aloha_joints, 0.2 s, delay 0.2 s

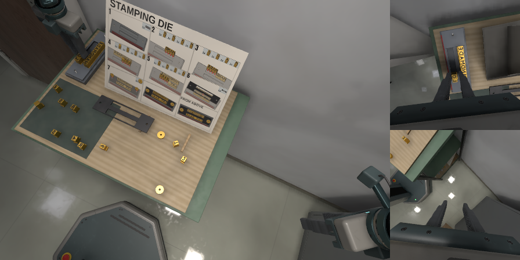R joints 99 74 -90 110 95 -97 -2, 511 -475 205, 0 1 -100, 61 -79 0, 50. L joints 98 47 -114 82 98 -72 35, 676 384 72, 0 0 -100, 3 -100 0, 25. Torso joints 734. Base. Camera 381 -155 717, 35 7 -94, 46 -88 10
[1.710, 0.820, -1.994, 1.435, 1.712, -1.262, 0.609, 0.20, 1.727, 1.299, -1.575, 1.914, 1.661, -1.685, -0.042, 0.39, 0.734, 0.000, 0.000, 0.000]

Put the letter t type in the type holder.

[1.753, 0.797, -1.975, 1.697, 1.663, -1.281, 0.428, 0.20, 1.727, 1.299, -1.575, 1.913, 1.662, -1.685, -0.042, 0.39, 0.734, 0.000, 0.000, 0.000]
